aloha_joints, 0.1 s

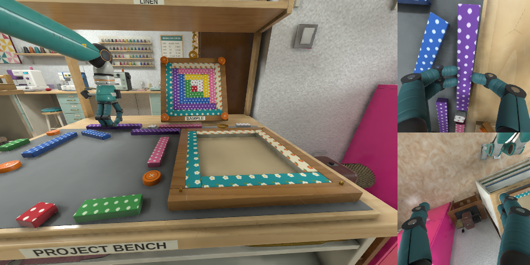R joints 97 126 -43 118 126 -109 -61, 294 -418 334, 0 0 -100, 0 100 0, 126, tips 0 -75 146, 12 74 147, -12 74 147. L joints 93 80 -85 68 -76 75 29, 548 482 29, -5 -1 -100, 93 37 -5, 21, tips 0 21 129, 12 -17 131, -12 -18 131. Torso joints 409. Base. Head 18 22. Camera 188 28 195, 88 28 -37, 30 -95 0
[1.629, 1.402, -1.491, 1.195, -1.327, 1.310, 0.505, 0.17, 0.000, 0.021, 0.129, 0.012, -0.017, 0.131, -0.012, -0.018, 0.131, 1.687, 2.193, -0.747, 2.060, 2.205, -1.895, -1.068, 1.00, 0.000, -0.075, 0.146, 0.012, 0.074, 0.147, -0.012, 0.074, 0.147, 0.409, 0.000, 0.000, 0.000, 0.309, 0.384]

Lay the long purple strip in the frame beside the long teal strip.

[1.701, 1.425, -1.539, 1.258, -1.316, 1.328, 0.494, 0.05, 0.000, 0.018, 0.128, 0.012, -0.015, 0.130, -0.012, -0.015, 0.130, 1.687, 2.194, -0.749, 2.060, 2.204, -1.893, -1.070, 1.00, 0.000, -0.075, 0.146, 0.012, 0.074, 0.147, -0.012, 0.074, 0.147, 0.409, 0.000, 0.000, 0.000, 0.308, 0.384]
